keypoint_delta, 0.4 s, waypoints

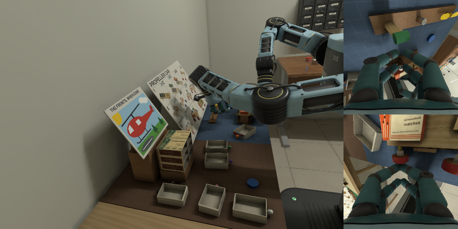R 352 409 787, -16 87 -47, 28 50 82, 0, tips 19 -7 131, 19 5 131, -19 6 131, -19 -6 131. L 188 386 837, 48 83 29, 28 -46 84, 5, tips 19 11 130, 19 -10 130, -19 -12 131, -19 12 130. Base. Camera 450, -6 41 91, 99 14 0

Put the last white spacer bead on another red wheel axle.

R501501500499499500499499500t500503499i500494497m500495498r500507497 L501534500514491497517489505t500500500i500500500m500501499r500499500 B500500500
